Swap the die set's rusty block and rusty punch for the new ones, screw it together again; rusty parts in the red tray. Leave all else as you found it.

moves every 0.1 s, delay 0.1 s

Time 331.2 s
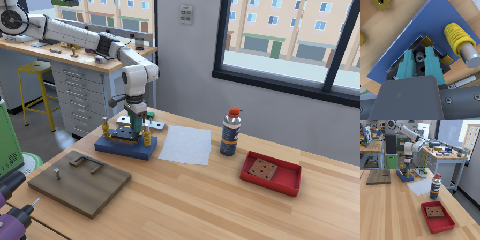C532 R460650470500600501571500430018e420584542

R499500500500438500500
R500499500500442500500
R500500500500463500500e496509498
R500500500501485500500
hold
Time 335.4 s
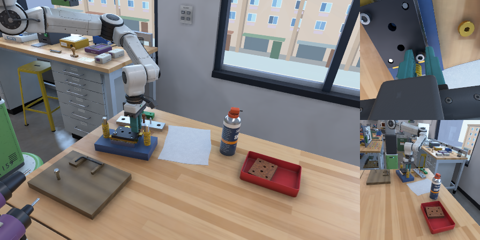C532 R460651471500600500520500598018e426565540

R499500500500438500500e498506501
R500500500500438500500
R500499500500438500500e498506501
R500500500500438500500
R500499500500438500500e498506501
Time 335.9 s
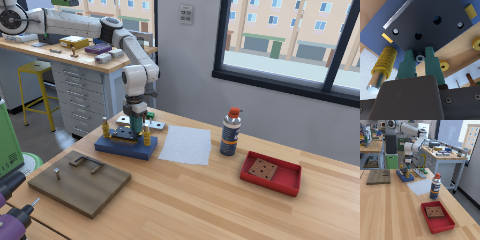C532 R460651471500600500421500562018e425568541

R500500500500438500500
R500500500500438500500
R500500500500438501500e497510500
R500499500500438500500
R499499500501438500500e497509500
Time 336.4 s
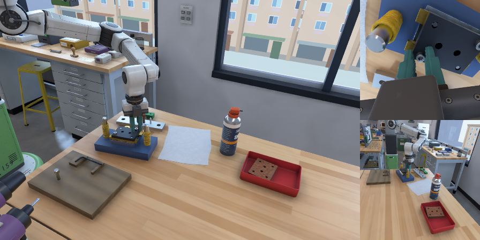C532 R460651471500600500410500456018e424573542

R499500500500438500500
R500500500500438500500e496512500
R500500500500438500500
R500500500500438500500e496511500
R500500500500438500500
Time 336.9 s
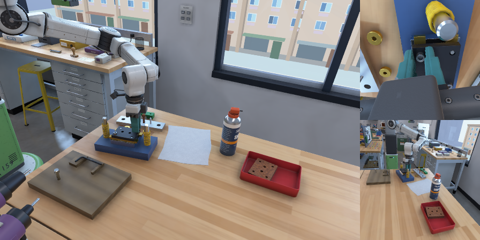C532 R460651471500600500500500400018e421579542

R500499500500438500500
R500500500500438500500e495514498
R499500500500438500488
R500500500500438500500e494515497
R500499500500442500500
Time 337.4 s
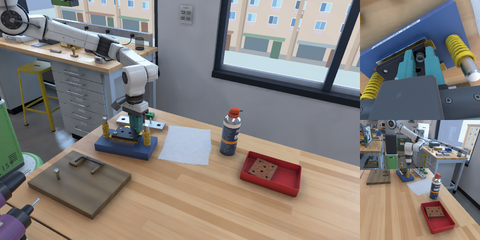C532 R460651471500600500590500456018e419587542

R500499500500462500500
hold
hold
hold
hold
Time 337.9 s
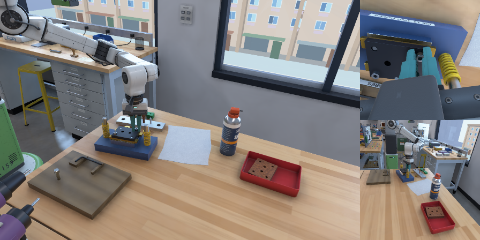C532 R460651471500600500599500511012e416591541

hold
R500500500500525500500e505490502
R500500499500550500500
R500500500500561500500e508482502
R500500500500561500500
R500500500500562500500e506484502
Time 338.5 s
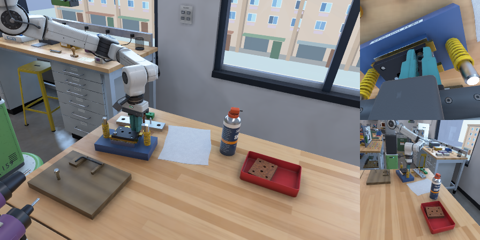C532 R460651471500600500584500446012e419586542

R499500500500562500500
R499500500500562500500e506485501
R499500500500562500500
R499500500500562500500e505486500
R499500500500562500500
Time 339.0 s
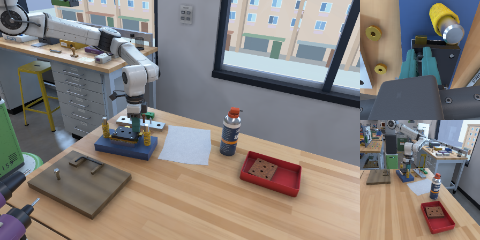C532 R460651471500600500489500401012e422579542

R499500500500563500500e504487500
R499500500500563500500
R499500500500562500500e504489499
R499500500500562500500
R500500500500562500500e504490498
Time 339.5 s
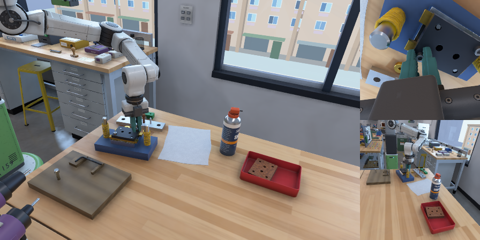C532 R460651470500600500406501467012e424573542

R500500500500562500500
R500500500500562500500e503491499
R500500500500562500500
R500500500500562500500e503492498
R500500500500562500500
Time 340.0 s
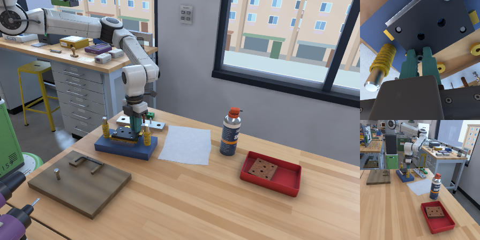C532 R460651470501600500429500571012e425568541

R500500500500563500500e502492499
R500500500500563500500
R500500500500562500500
R500500500500558500510e502495498
R500500500500537500507
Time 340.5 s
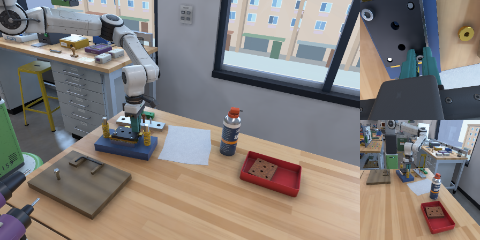C532 R460651471500600500532500595012e426565541

R500500500500515500500
hold
hold
hold
R500499500500496500500
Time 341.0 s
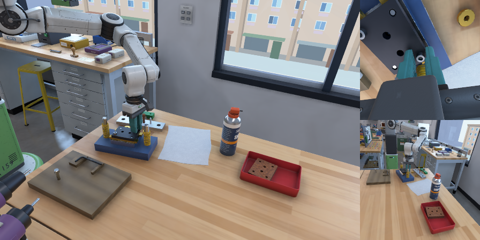C532 R460651471500600500553500585019e427564540

R500499500500476500500
R500500500500454500500e499503501
R500500500500443500500
R499500500500441500500e499505500
R499500500500441500500
